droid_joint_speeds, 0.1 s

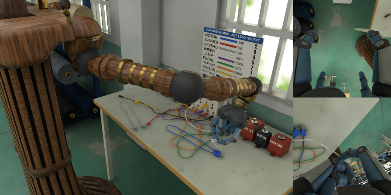R joints 79 90 -106 82 101 -108 -165, 448 -658 965, -57 12 -81, -80 17 58, 0, tips 0 33 124, 9 -1 163, -1 -29 69, -9 -1 163. L joints 107 95 -76 115 100 -100 142, 399 649 1163, 0 0 -100, 67 -74 0, 195, tips 0 110 179, 110 0 179, 0 -110 179, -110 0 179. Torso joints 342. Base. Camera -351 -1149 1640, 57 69 -45, 77 -64 -2

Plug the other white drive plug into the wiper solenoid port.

[0.08, 0.24, 0.26, 0.23, 0.36, -0.22, 0.38, 1.00, 0.000, 0.000, 0.000, 0.000, 0.000, 0.000, 0.000, 0.000, 0.000, 0.000, 0.000, 0.000, 0.00, -0.02, -0.03, 0.01, -0.03, 0.03, 0.00, 0.00, 0.000, 0.000, 0.000, 0.000, 0.000, 0.000, 0.000, 0.000, 0.000, 0.000, 0.000, 0.000, 0.020, 0.000, 0.000, 0.00]
